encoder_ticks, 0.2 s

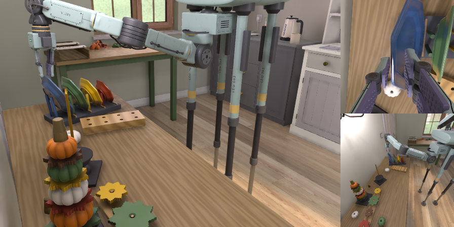R joints -8 109 85 63 78 102 29, 797 -264 222, 7 1 -100, -100 -7 -7, 22. Torso joints 616. Base. Camera 1159 877 499, -61 -69 -38, -75 66 0
1961,3291,3012,2762,2940,3203,2378,22,616,0,0,2048

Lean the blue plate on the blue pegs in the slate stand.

1980,3322,3002,2716,2928,3236,2397,60,616,0,0,2048
